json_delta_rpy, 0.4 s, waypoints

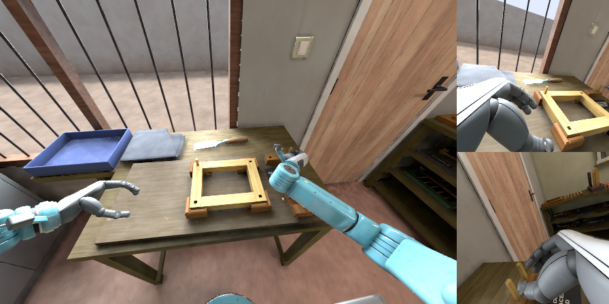R 575 -336 129, 88 -6 -48, -5 -100 2, 25, tips 15 27 124, 21 66 125, 4 68 125. L 407 230 180, -4 -82 -58, -100 5 0, 56, tips 15 -11 124, 21 -82 126, 4 -82 126. Base. Head -9 43. Camera 148 -12 575, 72 -11 -68, -15 -99 0

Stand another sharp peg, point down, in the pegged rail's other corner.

{"right": {"position": {"x": 52.0, "y": -0.9, "z": -34.0}, "rotation": {"roll": 0.5, "pitch": -12.2, "yaw": -0.8}, "grip": 0.27, "thumb": {"thumb_x": -0.2, "thumb_y": 0.0, "thumb_z": 0.3}, "index": {"index_x": 0.0, "index_y": 1.2, "index_z": 0.5}, "middle": {"middle_x": 0.0, "middle_y": 0.1, "middle_z": 0.6}}, "left": {"thumb": {"thumb_x": -0.2, "thumb_y": -0.1, "thumb_z": 0.0}, "index": {"index_x": 0.0, "index_y": -0.2, "index_z": 0.0}, "middle": {"middle_x": -0.5, "middle_y": -0.6, "middle_z": 0.0}}, "base": {"forward": 0.1, "left": -0.1, "turn_left": 0.0}}
